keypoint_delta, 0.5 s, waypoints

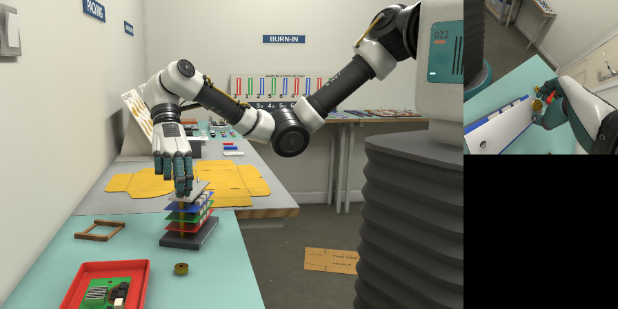R -108 258 814, 0 100 0, 31 0 -95, 35, tips 14 22 124, 24 71 125, 6 72 125, -10 40 66, -21 39 59. Base. Camera 1190, 0 22 97, 100 0 0

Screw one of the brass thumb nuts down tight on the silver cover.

R501500501505499484495500518t501511500i500489500m500489500r500500500l500500500 B500500500
